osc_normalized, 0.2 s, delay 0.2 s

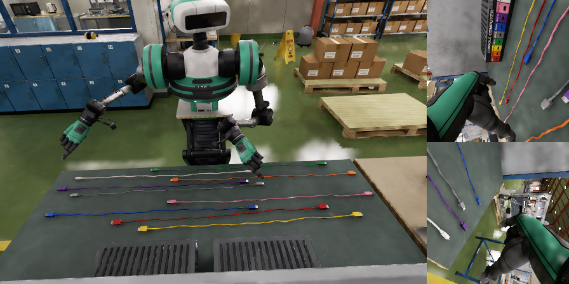R 245 -601 181, 0 -71 -71, 100 0 0, 72, tips 15 -12 123, 15 106 124, 6 44 74, -10 40 66, -21 39 60. L 359 223 133, 0 71 -70, -100 0 0, 72, tips 15 12 123, 15 -106 124, 6 -44 74, -10 -40 66, -21 -39 60. Base. Camera 1079 38 795, -81 0 -59, 2 100 -3

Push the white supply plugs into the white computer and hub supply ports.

[0.001, -0.003, -0.227, 0.000, 0.000, 0.000, -0.08, 0.000, 0.048, -0.001, 0.000, -0.051, -0.001, 0.000, 0.000, 0.000, 0.000, 0.000, 0.000, 0.000, 0.000, 0.000, -0.203, -0.071, -0.135, 0.008, -0.008, -0.013, -0.08, 0.000, -0.048, -0.001, 0.000, 0.051, -0.001, 0.000, 0.000, 0.000, 0.000, 0.000, 0.000, 0.000, 0.000, 0.000, 0.000, 0.000, 0.000]
